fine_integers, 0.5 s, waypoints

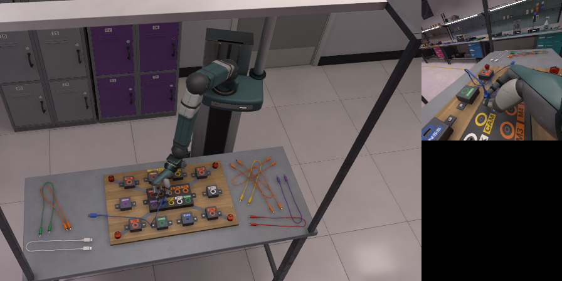R 635 -238 66, 74 23 -63, 33 -94 3, 5, tips 14 32 124, 16 58 125, 7 46 62. Base. Camera 1733 -135 1846, -64 4 -77, -5 99 10
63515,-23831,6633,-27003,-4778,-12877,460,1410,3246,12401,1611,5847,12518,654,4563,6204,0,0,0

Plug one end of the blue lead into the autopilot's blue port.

63448,-23734,5985,-27003,-4777,-12816,0,1667,5632,11507,2010,3655,11585,650,4523,6250,-14,0,-1
